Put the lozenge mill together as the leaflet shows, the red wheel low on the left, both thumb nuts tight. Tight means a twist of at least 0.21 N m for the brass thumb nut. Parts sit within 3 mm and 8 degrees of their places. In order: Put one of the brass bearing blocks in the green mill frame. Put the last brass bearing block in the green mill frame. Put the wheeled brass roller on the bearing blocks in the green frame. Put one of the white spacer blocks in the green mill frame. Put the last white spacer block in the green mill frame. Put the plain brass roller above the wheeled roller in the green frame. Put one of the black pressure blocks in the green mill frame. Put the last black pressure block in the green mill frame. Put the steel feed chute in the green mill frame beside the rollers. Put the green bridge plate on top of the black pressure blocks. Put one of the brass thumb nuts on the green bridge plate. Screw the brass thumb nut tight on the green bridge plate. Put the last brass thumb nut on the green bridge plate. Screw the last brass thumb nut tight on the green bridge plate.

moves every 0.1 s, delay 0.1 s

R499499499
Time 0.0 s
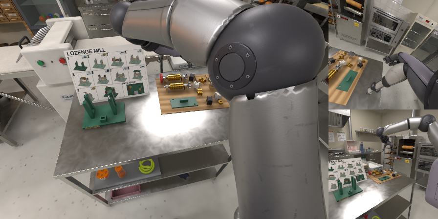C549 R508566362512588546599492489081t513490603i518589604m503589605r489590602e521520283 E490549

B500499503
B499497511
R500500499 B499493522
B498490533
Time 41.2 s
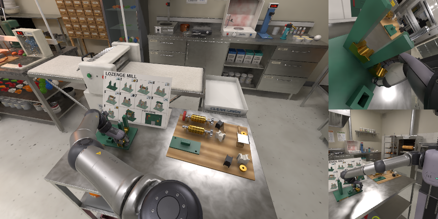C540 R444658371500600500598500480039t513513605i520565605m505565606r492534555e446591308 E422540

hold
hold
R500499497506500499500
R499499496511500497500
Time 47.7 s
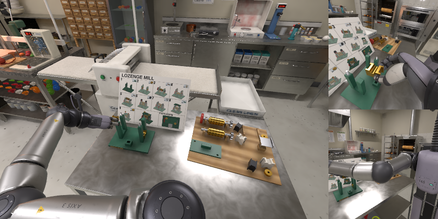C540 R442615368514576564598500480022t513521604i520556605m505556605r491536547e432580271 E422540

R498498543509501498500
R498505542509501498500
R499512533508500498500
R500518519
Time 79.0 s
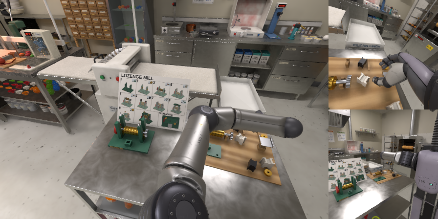C540 R607628368472588538581500559035t513515604i520563605m505563606r492534556e528581333 E422540

R499525499e501526500
R499529499e501529500
R499530499e501530500
R499526499e500530500
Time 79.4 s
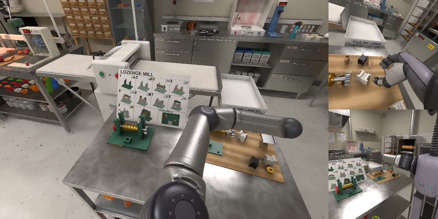C540 R607629368472588538581500559035t513515604i520563605m505563606r492534556e529581333 E422540

R499518499e500523500
hold
hold
hold
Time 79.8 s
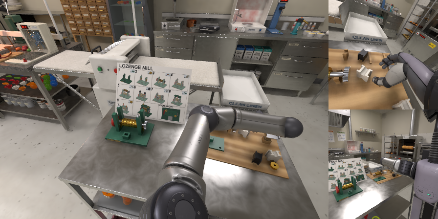C540 R607628367472588538581500559035t513515604i520563605m505563606r492534556e529581333 E422540

hold
R494509505
R490518511
R488524514500499500500
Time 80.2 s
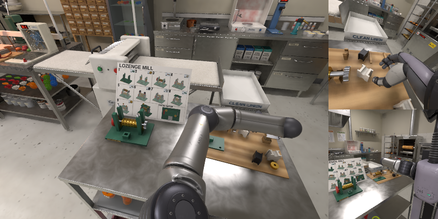C540 R607630368472588538581500559035t513515604i520563605m505563606r492534556e528581334 E422540

R489525513
R491523510
R493519507
R495512504
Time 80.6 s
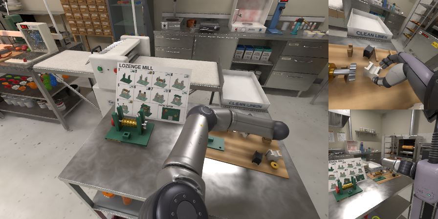C540 R604638373472588538580500560035t513515604i520563605m505563606r492534556e527582334 E422540

hold
R498501500
Rt500504500i500496500m500495499
Rt500505500m500494499
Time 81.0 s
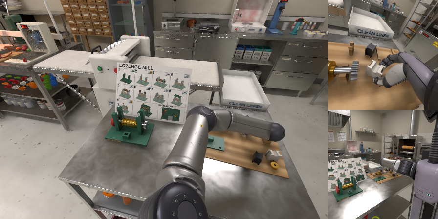C540 R603641374472588538580500560035t513515604i520563605m505563606r492534556e527582334 E422540

Ri500496500
Rt500504500i500496500m500496500
Ri500496500
Rt500504500i500499500
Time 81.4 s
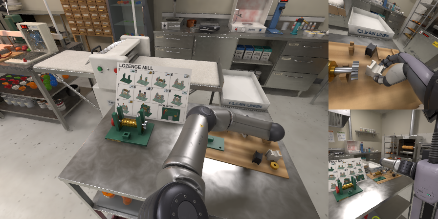C540 R603641374472588538580500560025t513520604i520558605m505557605r492534556e527582334 E422540

Rt501517495i499493498m500493497r500500498
Rt503528489i498488496m499487494
R499497499t503530487i498486495m499485493r500500497
R499489499t503530487i498484495m499484493
R499479499i499483495r500500498
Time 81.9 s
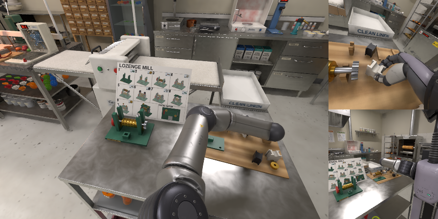C540 R603640374472588538580500560021t513523604i519557605m504556605r492534554e527582334 E422540

R499470499t502528489i499484495r500500498
R499467499t502525490i499485495m501486494r500500498
R499475499t501522492i499488497m501488496r500500498
Rt501519494i499490498m500490497r500500498
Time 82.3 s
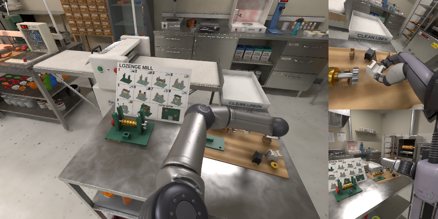C540 R603633373472588538580500560021t513523604i520557605m504556605r492534551e525580335 E422540

Rt501516495i499492498m499491497r500500498
Rt501513496i499493498m500492497r500501498
Rt501511497i499494498m500493497
Rt501510497
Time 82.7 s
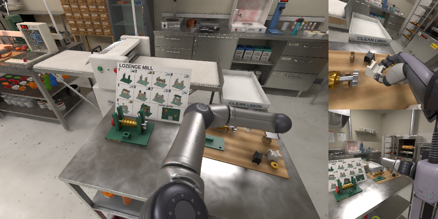C540 R603629373472588538580500560022t513522604i520557605m505557605r492534549e525580335 E422540

R497493499500501500500t501513496i499494498m499492497r500501499
R492482499500503500500t502520494i499491497m500490496
R482470500500506500500t503527491i499488497m500487495
R468461500500510500500t503530488i498486496m499485494
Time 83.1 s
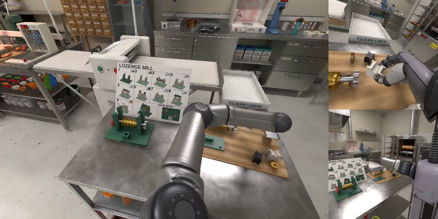C540 R602628373472588538581500559022t513521604i520556605m505556605r492536547e523579335 E422540

R455459501500512500500e442475509
R444461501500513500500t503526490i498487496m499486494
R438466501501513500500t502523492i499488496m500488495
R435470500500512500500t502519494i500490497m500490496
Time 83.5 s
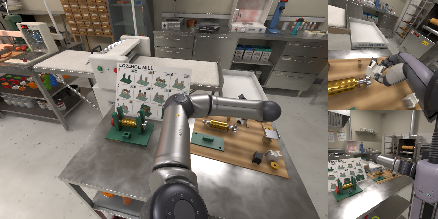C540 R590615374477588541588500548021t513522604i519556605m504556605r492536547e507572338 E422540

R433474501500512500500t501517495i500492498m500491497
R431477501500511500500t501515496m500492497
R430480501500510500500t501514496i499494498m500493497
R430482501500510500500t501513496
